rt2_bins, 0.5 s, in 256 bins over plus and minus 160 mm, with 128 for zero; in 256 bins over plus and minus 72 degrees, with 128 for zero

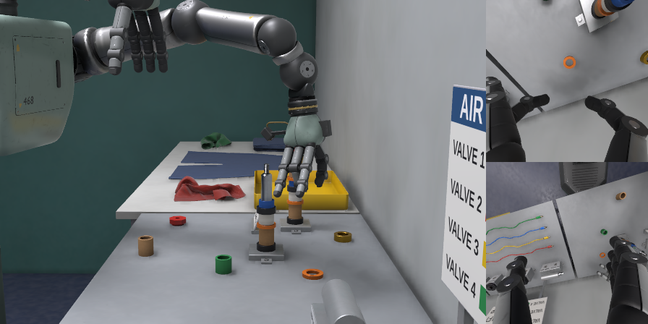R 433 -221 437, 0 0 -100, 0 100 0, 126, tips 0 -75 145, 23 74 147, 0 74 147, -23 74 147. L 702 27 190, 13 -6 -99, 35 94 -1, 51, tips 0 36 133, 23 -100 131, 0 -33 133, -23 -98 133. Base. Camera 800 -1115 445, -20 96 -18, 98 21 0

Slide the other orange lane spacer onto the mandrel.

0 128 128 128 128 128 128 0 128 128 128 128 128 128 128 128 128 128 128 128 131 128 41 128 128 128 150 128 128 128 128 128 128 128 128 128 128 128 128 128 128 128
